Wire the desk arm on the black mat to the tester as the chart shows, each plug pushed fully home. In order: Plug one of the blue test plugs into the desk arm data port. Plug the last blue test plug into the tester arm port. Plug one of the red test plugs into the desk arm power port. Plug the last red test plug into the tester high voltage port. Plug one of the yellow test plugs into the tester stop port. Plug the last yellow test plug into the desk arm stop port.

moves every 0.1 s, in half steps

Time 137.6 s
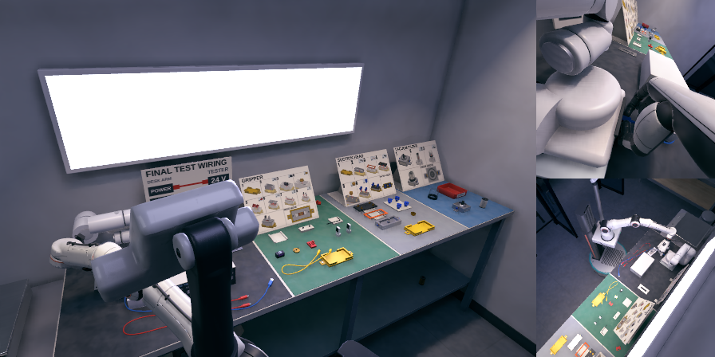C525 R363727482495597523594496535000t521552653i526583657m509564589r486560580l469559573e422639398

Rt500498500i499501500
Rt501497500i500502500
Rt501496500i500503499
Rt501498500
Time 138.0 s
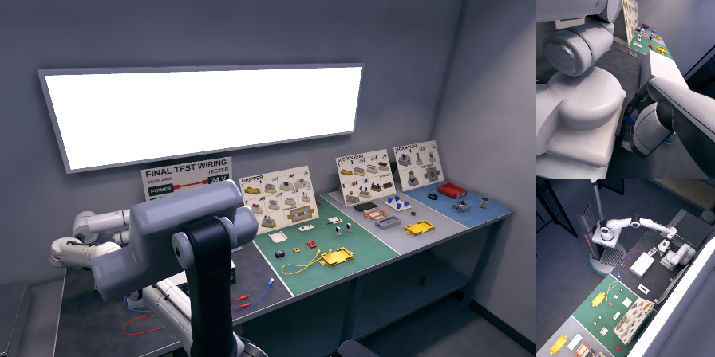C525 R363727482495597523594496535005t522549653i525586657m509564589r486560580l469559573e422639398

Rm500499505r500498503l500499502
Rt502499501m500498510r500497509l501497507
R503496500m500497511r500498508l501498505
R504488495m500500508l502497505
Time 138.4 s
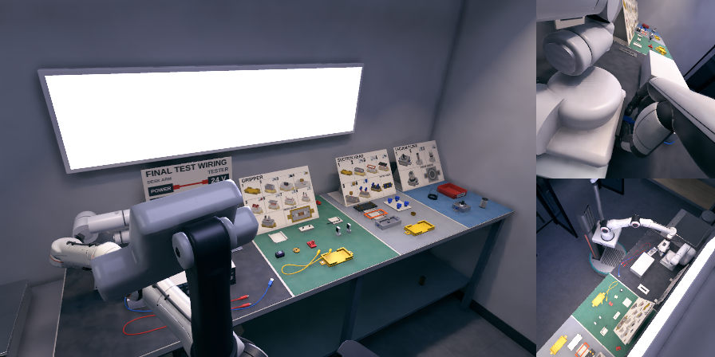C525 R363727482495597523594496535006t523547654i525587656m509562599r486557587l469557578e422639398

R506478488t501499500m500500503r500500503l501498504
R512466476m500500503r500500503
R519458466m500500503r500500503l500500503
R522454459m500500503r500500503
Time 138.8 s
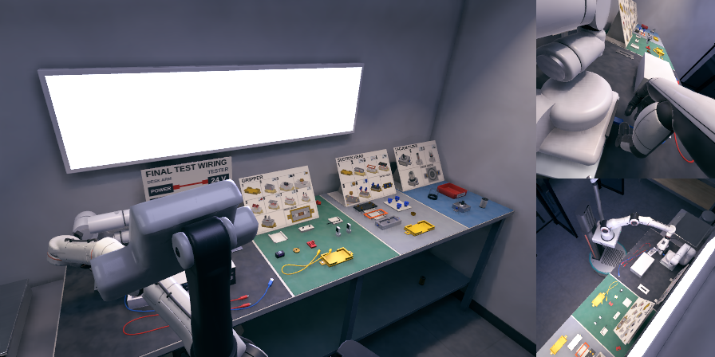C525 R365720477495597523594496535007t524546654i525587656m509561604r486557591l470555582e425631395

R523460458r500500503l500500502
R522468463
R518478474
R511488484
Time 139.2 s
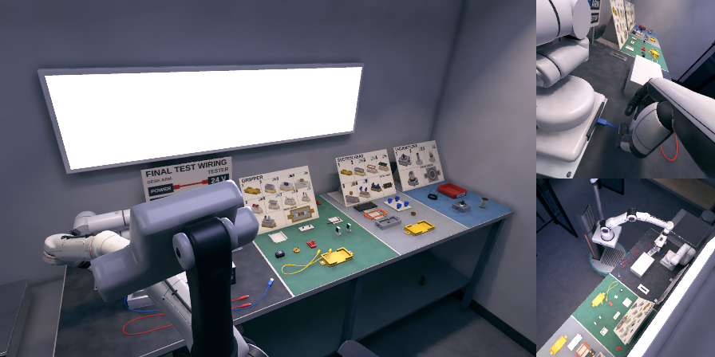C525 R370713470495597524594497535007t524546654i525587656m509561605r486557594l470555584e430621390

R507496492
R503498498
hold
hold
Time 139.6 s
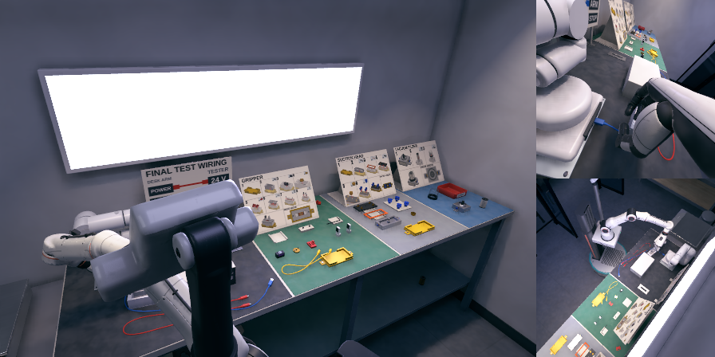C525 R370713469495597523594496535007t524546654i525587656m509561605r486557594l470555584e430621389

hold
B500503500
B502514500
B504528500
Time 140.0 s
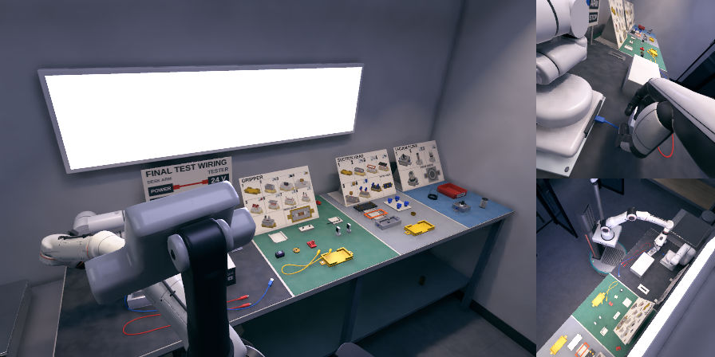C525 R367713467495597523594497535007t524546654i525587656m509561605r486557594l470555584e428621388

B506541500
B507550500
B508556499
B508557499
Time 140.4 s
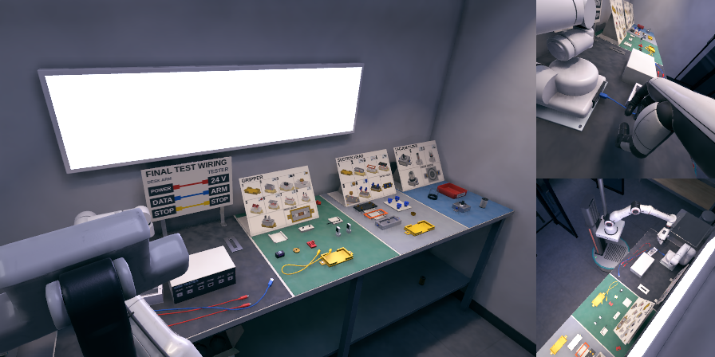C525 R350713452495597523594496535007t524546654i525587656m509561605r486557594l470555584e412621374

B507555500
B506548500
B505538500
B504526500
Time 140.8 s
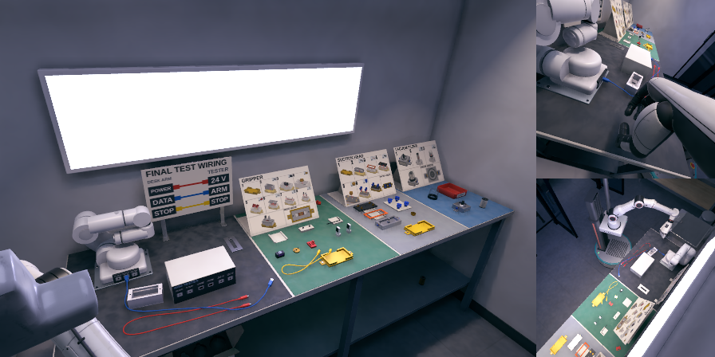C525 R334713439496597523594496535007t524546654i525587656m509561605r486557594l470555584e396621360

B502511500
hold
hold
hold
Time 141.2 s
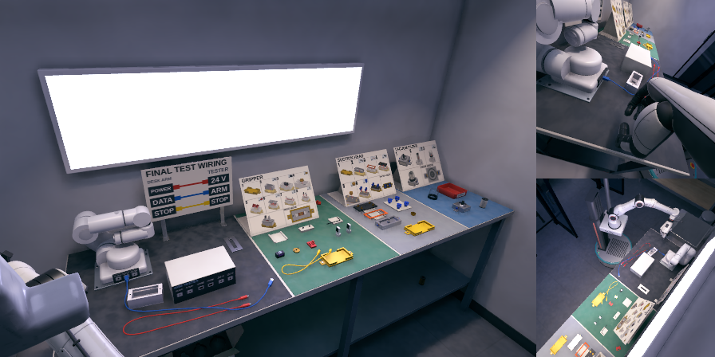C525 R334713439495597523594496535007t524546654i525587656m509561605r486557594l470555584e393621359

hold
hold
hold
R518482497500504500500t500499500
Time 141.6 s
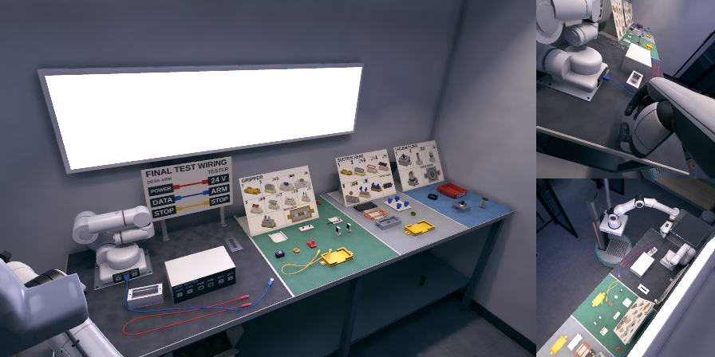C525 R334712438496597523594496534007t524546654i525587656m509561605r486557594l470555584e393621358

R537464492500508500500
R566456498498510501500
R595460507498514501500
R614466515498516501500
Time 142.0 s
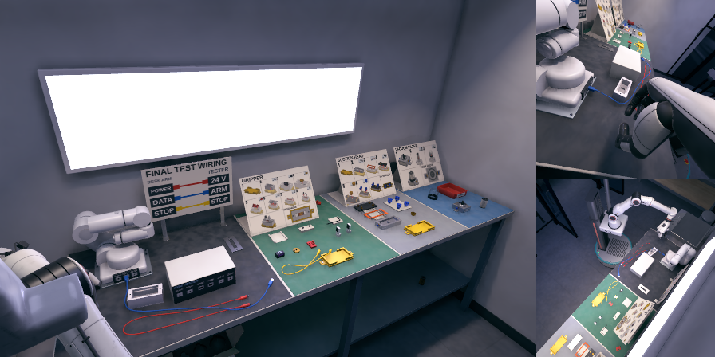C525 R350704438496597523597497526008t524546654i525587656m509561605r486557594l470555584e402611357

R619474516499514498500
R622480519499514498500
R623484521499514498500
R625488524499514498500
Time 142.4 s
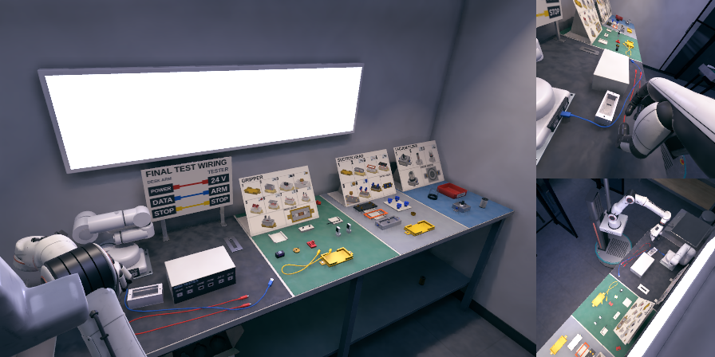C525 R373700442497597523598498518008t524546654i525587656m509561605r486557594l470555584e417601355

R625492524499514498500
R622494523499514498500
R622494523500514497500
R624496525500512497500
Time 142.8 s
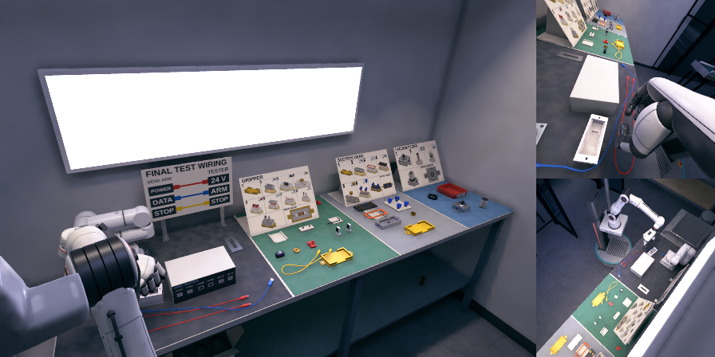C525 R403699448499597523600499507008t524546654i525587656m509561605r486557594l470555584e429595353

R625500524499512498500
R625502524499514498500
R622502526500514497500
R623504528500514497500
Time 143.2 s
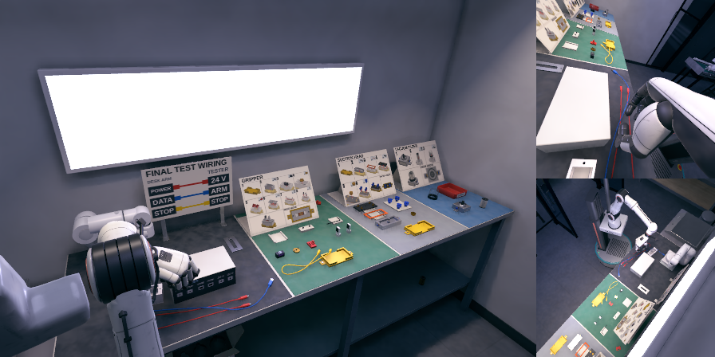C525 R430700454501598522600500498008t524546654i525587656m509561605r486557594l470555584e438593353

R622508526500512497500
R623510528500512497500
R623510528500514497500
R622512526500514497500
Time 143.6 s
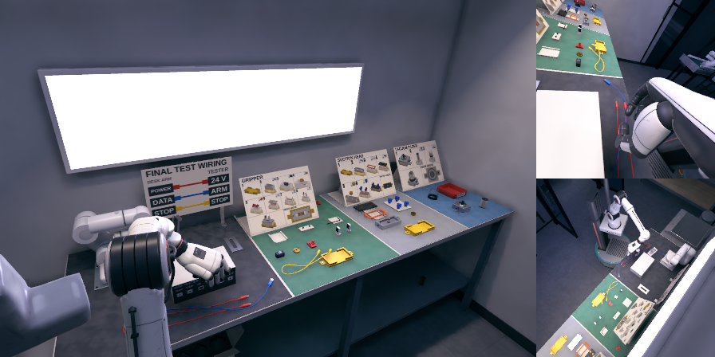C525 R456702460502598521599500489008t524546654i525587656m509561605r486557594l470555584e445593356

R622516526500512497500
R620518527502512499500
R619522529502514499500
R619528529500514497500
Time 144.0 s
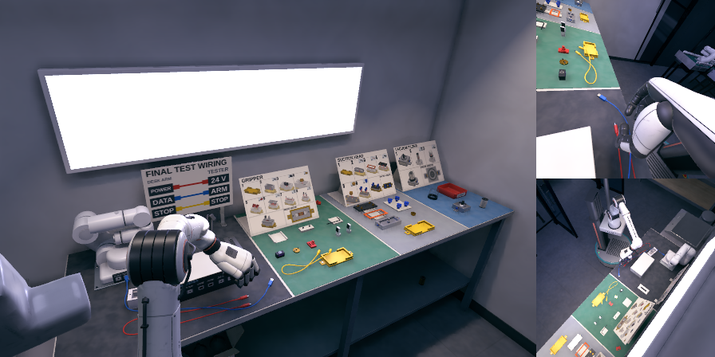C525 R482707466503598520598501480008t524546654i525587656m509561605r486557594l470555584e451595363

R616534531500514497500
R602538529502514499500
R585542524503514498500
R559542519502510496500
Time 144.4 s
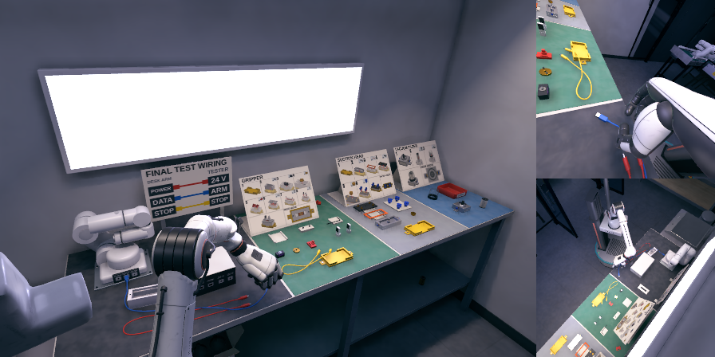C525 R503716472505598519595501470008t524546654i525587656m509561605r486557594l470555584e458602374

R534536512500508497500
R516524508
R507510502
R500502500
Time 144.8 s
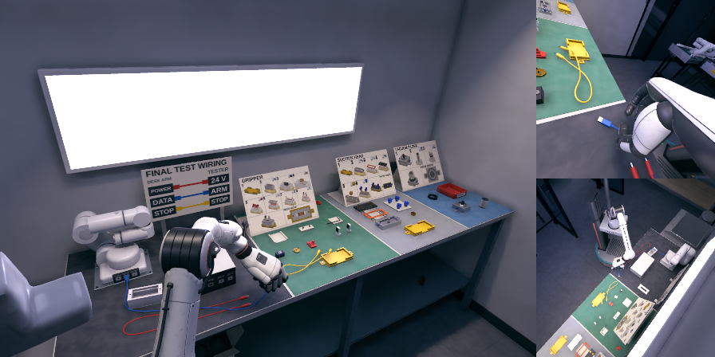C525 R506720474506598519595500468008t524546654i525587656m509561605r486557594l470555584e460605379

hold
hold
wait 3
R498498497
R496498495
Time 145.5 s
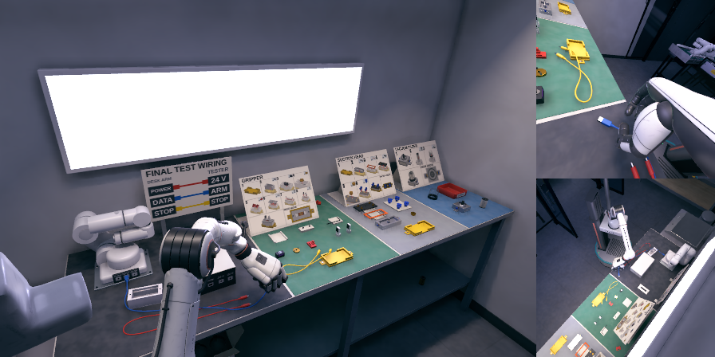C525 R506720474507598519595500468008t524546654i525587656m509561605r486557594l470555584e460605379

hold
hold
hold
R502504513
R505512526
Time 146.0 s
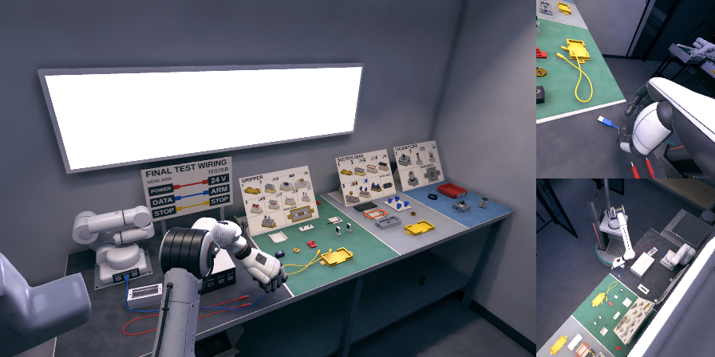C525 R506721475507598519595500468008t524546654i525587656m509561605r486557594l470555584e460606380

R505530534
R505542534503500500500
R504544522
R500536507
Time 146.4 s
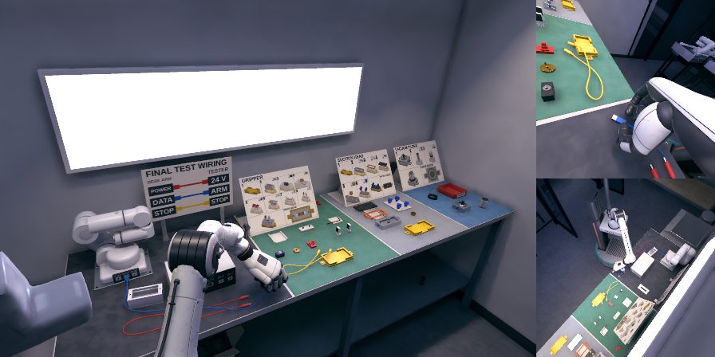C525 R507729482506598519595500468008t524546654i525587656m509561605r486557594l470555584e461613387

R499522498502500499500
R499510498
hold
Rt500500501
Rt500502501i500498501
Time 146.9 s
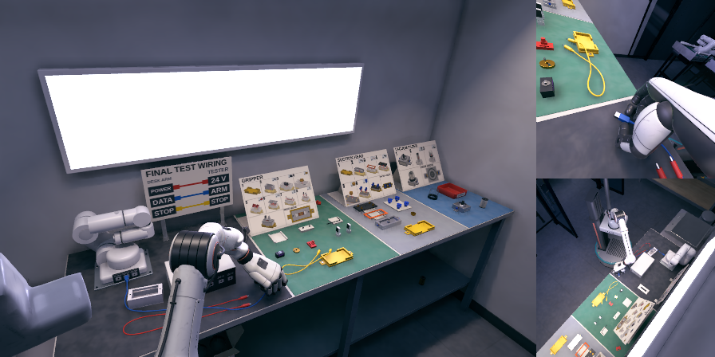C525 R507732482507598520595500468007t524546654i525587656m509561605r486557594l470555584e461614388

Rt500504501i500496501
R500500497
R500496497t500504500i500495500
R500488497t500503500i500495500
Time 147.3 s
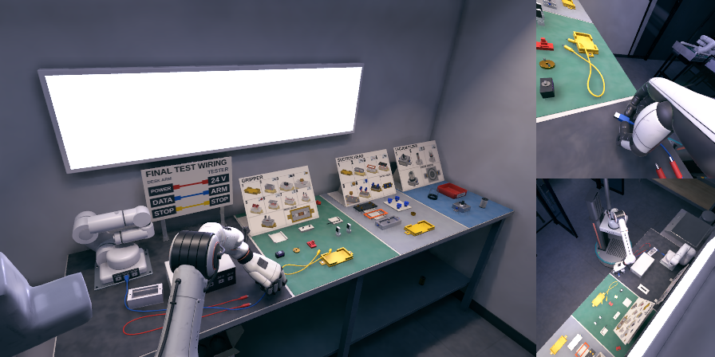C525 R507732482507598520595500468001t524550655i525583657m509561605r486557594l470555584e461614388

R499476498t500499500i500498500
R499468498t501504497i501494496m500500499r500500498l501501499
R498462497t502511494i503489493m500500496r500500496l501501497
R499464496t502516492i503485491m500500495r500500496l501501496
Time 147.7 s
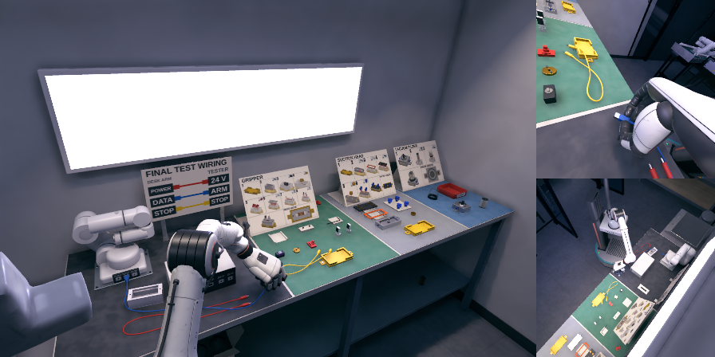C525 R507725482507598520595500468000t525551653i527581656m509562602r486557591l470556582e460612386

R500472497m500500495r500500496l501501496
R502484499t502515493i502485492m500500495r500500496l501501496
R500492497m500500496r500500496
R499496498m500500496r499501496l500501497
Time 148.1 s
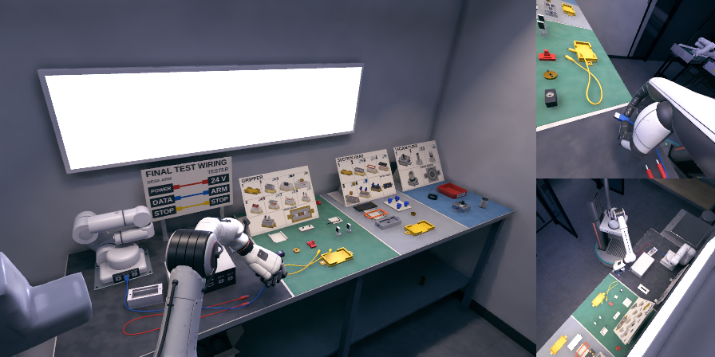C525 R507722482507598520595500468000t524551654i526581656m509562596r486557586l470557577e460610384

Rm500500496r499501496l500501497
Ri503485492m500500496r500501496l500501497
R496494495m500501496r500501496l500501497
R486478488
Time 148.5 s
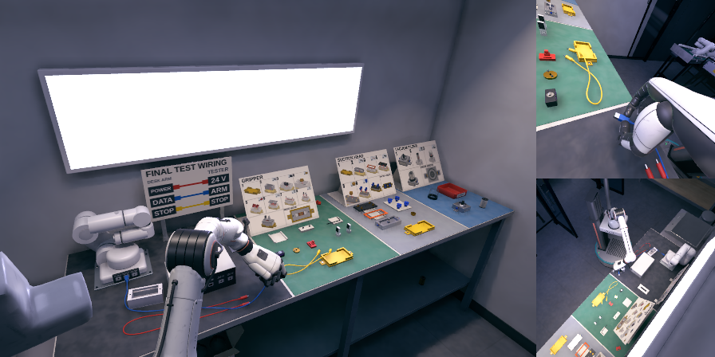C525 R506722481507598520595500467000t524551654i526581656m509562591r486559581l469558573e460610384

R470456480500498500500m500502498r499502498l500501498
R450432467500492500500
R432420456500488500500
R422418449500482500500
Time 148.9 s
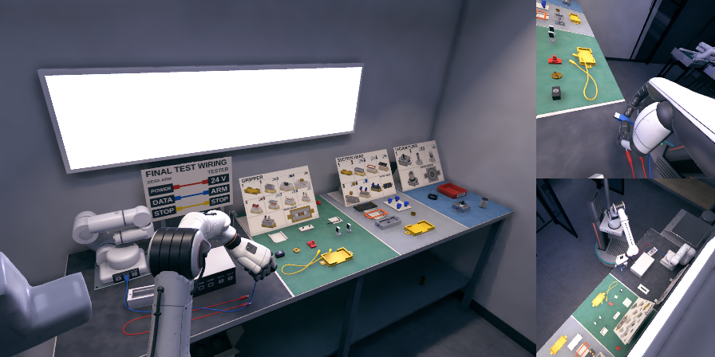C525 R494707474506598521597500474000t524551654i526581656m509564590r486560580l469559572e456601373

R415424446498478501500
R410430443498474501500m500500499r500501499
R406438441498470501500
R403450437498464501500
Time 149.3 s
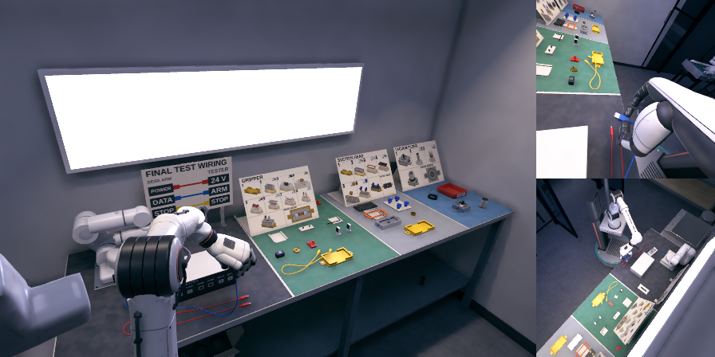C525 R474692462501597522600500495000t524551654i526581656m509564589r486561579l469559572e452591352

R402464436498458501500
R405496436498452501500
R415532439498448501500
R450576460498454501500
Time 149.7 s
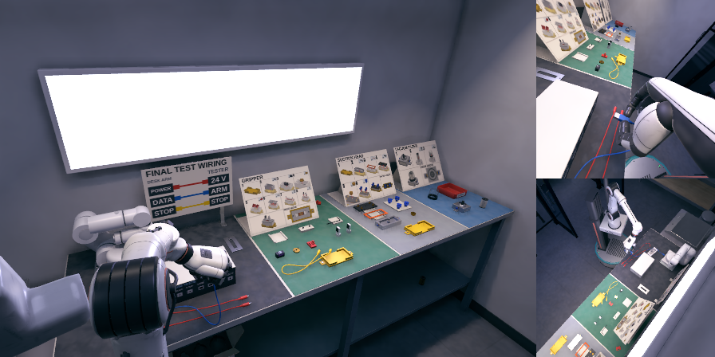C525 R455694449495597522595498531000t524551654i526581656m509564589r486561579l469559572e452587332

R488608484498468501500
R511614502498482504500
R522598509500490503500
R523574510
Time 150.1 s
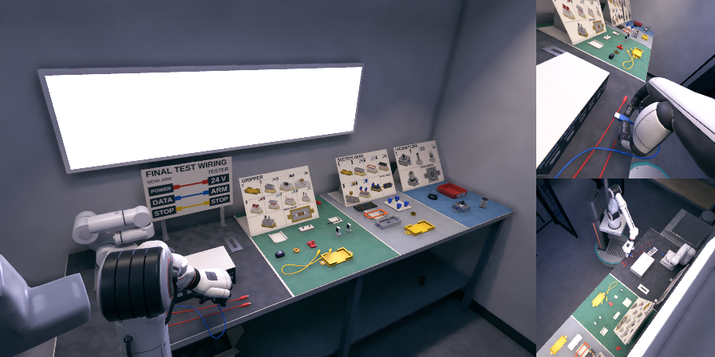C525 R456715449491598519590500543000t524551654i526581656m509564589r486561579l469559572e451588339

R517554510
R510530507
R505514504
hold
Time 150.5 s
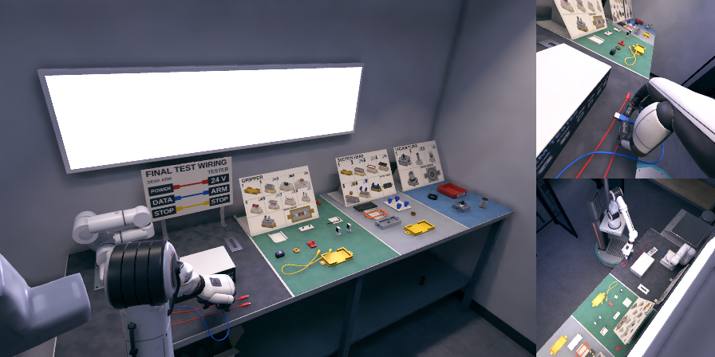C525 R459723450491598520590500543000t524551654i526581656m509564589r486561579l469559572e450589345

hold
hold
hold
R502500499
hold
R502500499
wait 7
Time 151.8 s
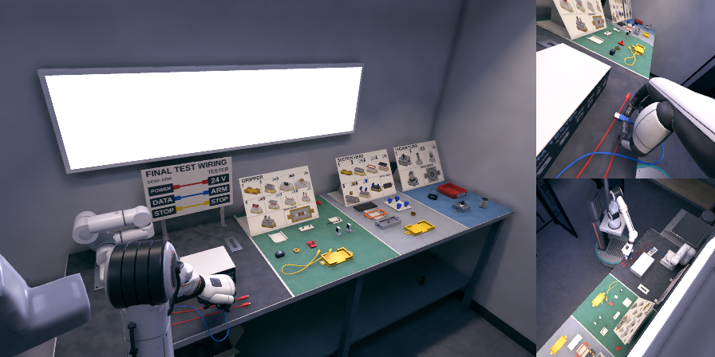C525 R459723450491598520590500543000t524551654i526581656m509564589r486561579l469559572e450589346

R496500508
R493502518
R489504528
R487502532
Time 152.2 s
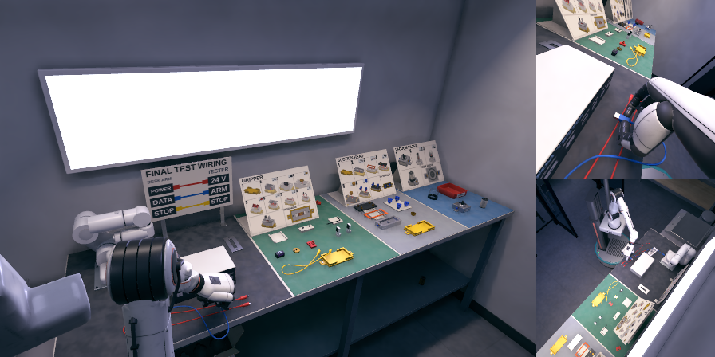C525 R458724454491598520590500543000t524551654i526581656m509564589r486561579l469559572e450590349

R487502532
R486500531
R488498524
R490498517
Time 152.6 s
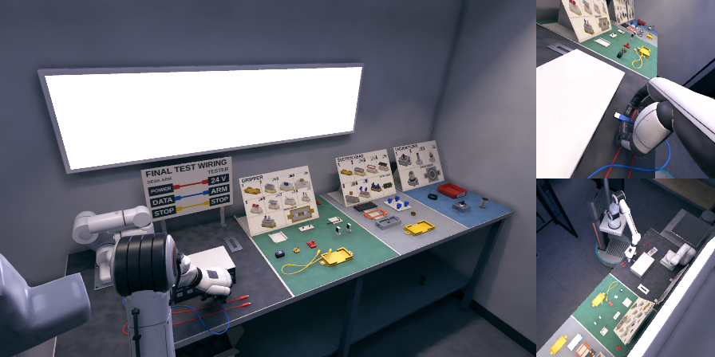C525 R455724461491598519590500543000t524551654i526581656m509564589r486561579l469559572e448592355

R492498516
R492498516
R492500513
R493498510
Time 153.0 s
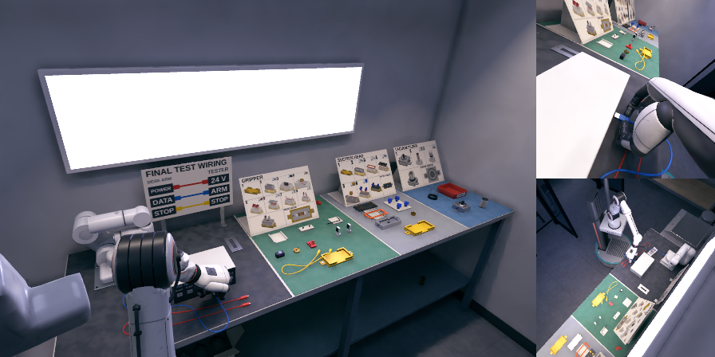C525 R453724464491598520590500543000t524551654i526581656m509564589r486561579l469559572e447593358

R496498508
R498498507
hold
hold
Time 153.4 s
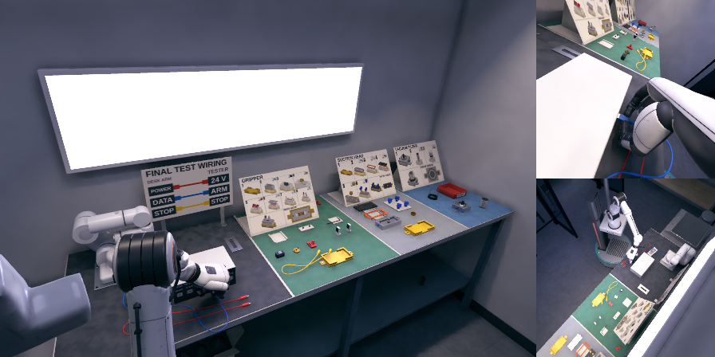C525 R452724466491598520591500542000t524551654i526581656m509564589r486561579l469559572e447594359

hold
R495498504501504502500
R493498508501508502500
R491498512500506500500
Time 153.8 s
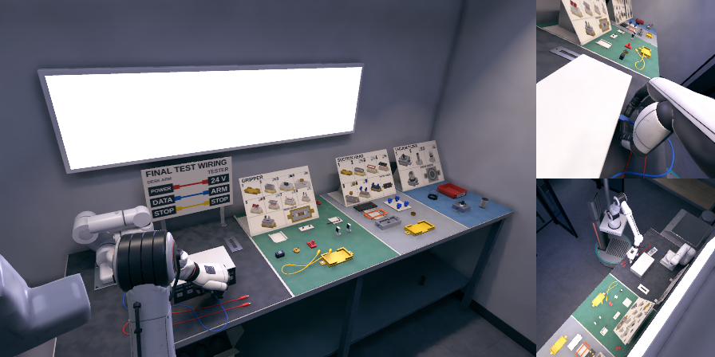C525 R452724466491598520592500539000t524551653i526581656m509564589r486561579l469559572e446594359

R491498512500504500500
R492498513500502500500
R492498513500502500500
R491498512500506500500t505515494
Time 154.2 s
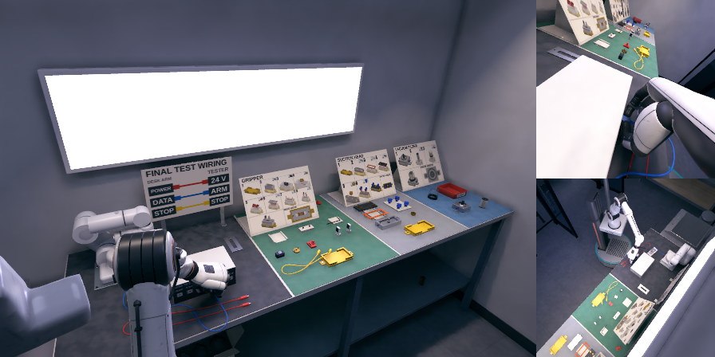C525 R451724468492597521593500536000t522552653i526581656m509564589r486561579l469559572e446595361

R490498510500510500500
R493500508500504500500
R495500506500492500500
hold
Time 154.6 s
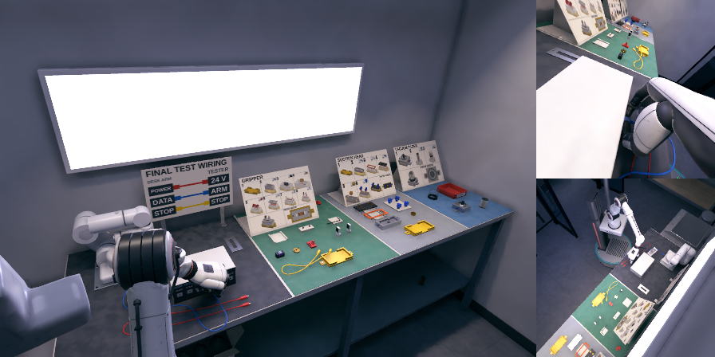C525 R451724468492597521593500536000t522552653i526581656m509564589r486561579l469559572e445595362

hold
R498498504499496498500
R500498503t504511495i502488494
R500500503500496500500t502504498i501496498
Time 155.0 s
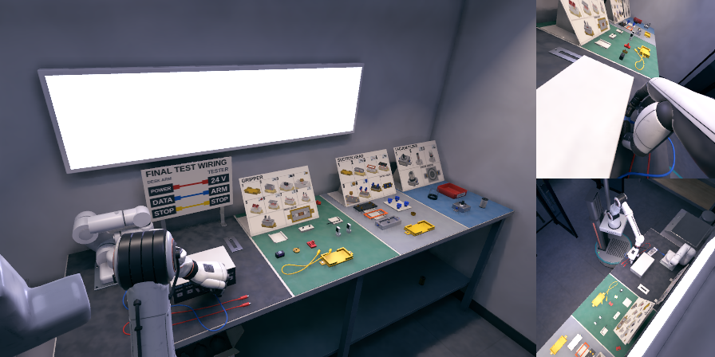C525 R451724468492598520593500537000t522552653i526581656m509564589r486561579l469559572e445595361

Rt500499500i500501500
Rt500499500i500501500
Rt500498500i500502500
Rt500498500i500502500
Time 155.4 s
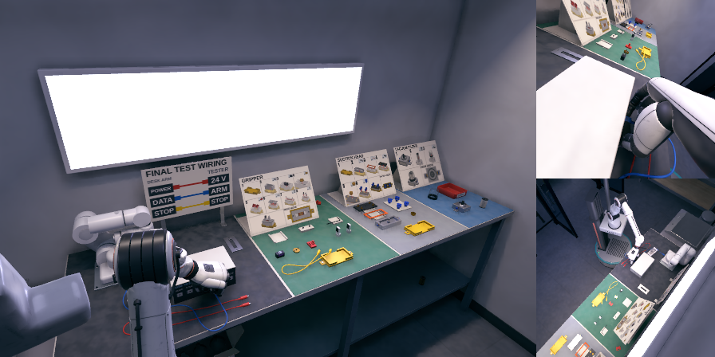C525 R451724469491598520592500538002t522550653i526583656m509564589r486561579l469559572e446595361

Rt500498500
R500498497
R500496497t501499501i499501500m500498507r500497504l500499502
R502488493t502499501m500497510r500497509l501497508
R506480488i500501500m499499512r500497509l501498506
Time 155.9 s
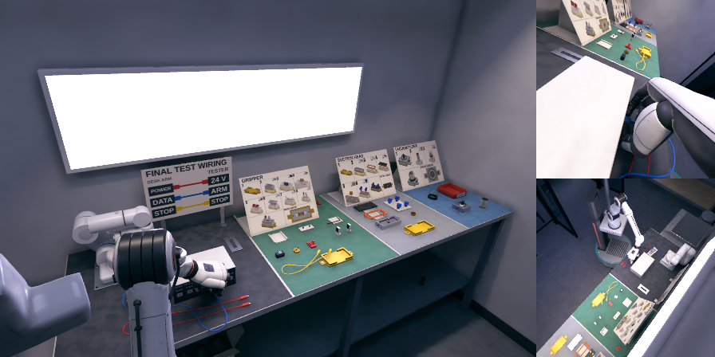C525 R451724469491598520592500538005t522548654i525585656m509562593r486558582l469558573e446595361

R512466476i500501500m499500509r500499504l501497505
R516458465m500502505r500500503l501498504
R520456457m500500503r500500503
R522462456m500500502
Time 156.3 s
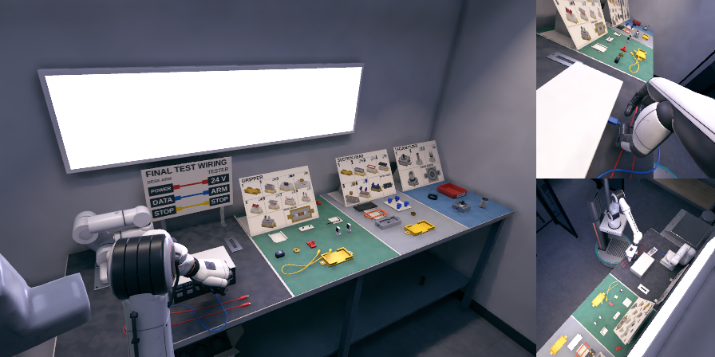C525 R454715462491597521592500538006t524547654i525587657m509562604r486557590l470555582e449591350

R520470463r500500503l500500502
R514480472
R508488484l500501502
R504494492r500500501
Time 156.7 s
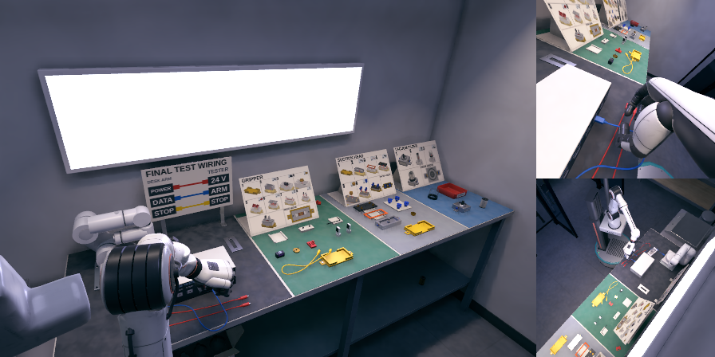C525 R457710456491597521592500538005t524547654i525587657m509561605r486557593l470555584e451589342

hold
hold
hold
R504492492498514501500t501498500i500501500
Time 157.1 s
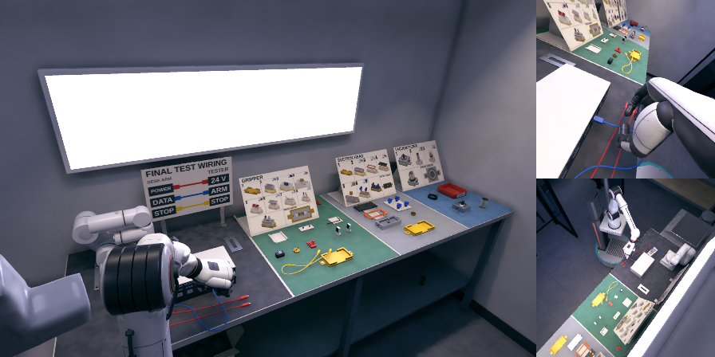C525 R458710455492598520593500537006t524547654i525587657m509561605r486557594l470555585e451588342

R510484483498528504500
R512482479498542507500
R514486482496552508500
R515492486494558509500
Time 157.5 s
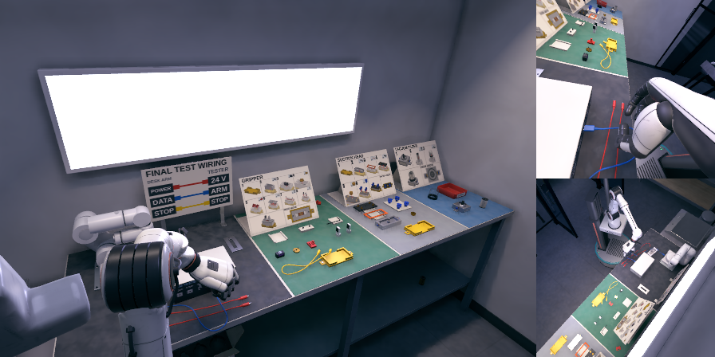C525 R461706451494597521600506504008t525545654i525588657m509561605r486557594l470555585e450589344

R516500488496564511500
R516504491498566511500
R515508494500566510500
R516512495500564510500
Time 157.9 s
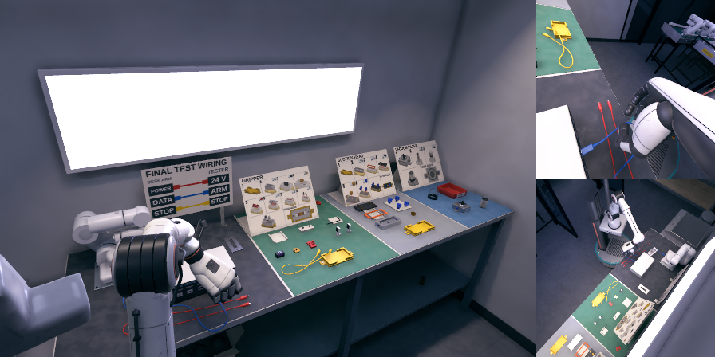C525 R464707450497597524589513455008t525545654i525588657m509562605r486557594l470555585e449592354

R515516496501564512500
R516520498503564510500
R516524498504562509500
R518530497506558508500
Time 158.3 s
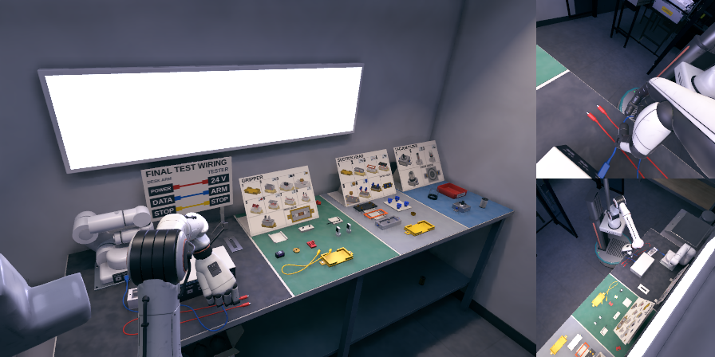C525 R467711450502597526561520423008t525545654i525588657m509562605r486557594l470555585e451596364

R517532500506550508500
R514532499505540506500
R513528500505528504500
R507520500504516502500
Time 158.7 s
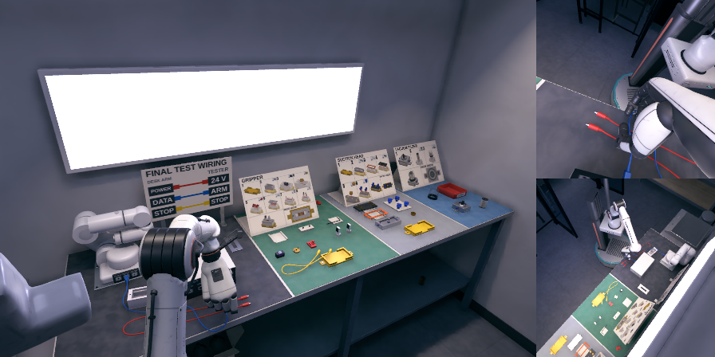C525 R471719450507595529531525408008t525545654i525588657m509562605r486557594l470555585e453599370

hold
R500500497
R500498497500500500500
hold
R500498500
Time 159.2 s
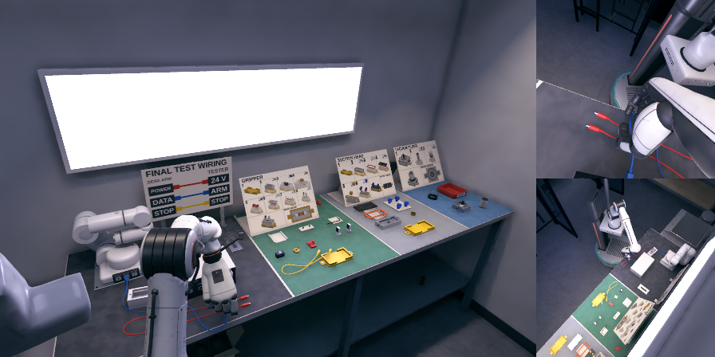C525 R471720450507595529530526408008t525545654i525588657m509562605r486557594l470555585e453600371

R502500499
R511502504500498500500
R523504508500496500500
R538510514500496500500
